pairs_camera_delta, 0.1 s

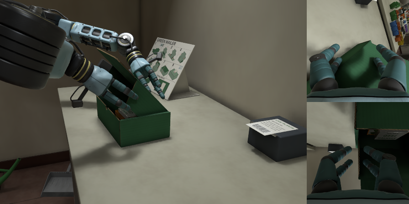R -73 -7 772, 70 48 53, -46 -28 85, 26, tips 19 -21 131, 19 21 131, -19 21 131, -19 -21 131. L 6 -31 925, 47 80 -37, -15 -34 -93, 83, tips 19 49 131, 19 -50 131, -19 -49 131, -19 50 131. Base. Camera 391, 1 -94 -33

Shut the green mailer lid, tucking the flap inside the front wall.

R: position x=-2 y=+0 z=-36 rotation rx=-4.4 ry=-3.0 rz=+8.5 grip=+1 index index_x=+0 index_y=+1 index_z=+0 middle middle_x=+0 middle_y=+1 middle_z=+0 ring ring_x=+0 ring_y=+0 ring_z=+0 | L: position x=+0 y=+0 z=+0 rotation rx=+0.1 ry=+0.0 rz=+0.0 grip=+1 thumb thumb_x=+0 thumb_y=+0 thumb_z=+0 index index_x=+0 index_y=-1 index_z=+0 middle middle_x=+0 middle_y=+0 middle_z=+1 ring ring_x=+0 ring_y=-1 ring_z=+0 | base forward=+0 left=+0 turn_left=+0.0
